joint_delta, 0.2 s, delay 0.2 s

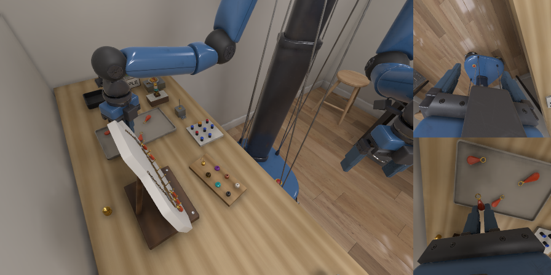R joints 48 16 85 -3 -97 -115, 388 -575 69, 1 -9 -100, -92 39 -4, 14. L joints -18 8 106 0 -114 18, 451 95 121, 0 0 -100, 0 -100 0, 94. Torso joints 802. Base. Camera 773 -291 509, -67 -6 -74, -13 99 4

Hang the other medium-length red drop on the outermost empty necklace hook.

R334287788336621428486 L499500500500500501500 B500500500
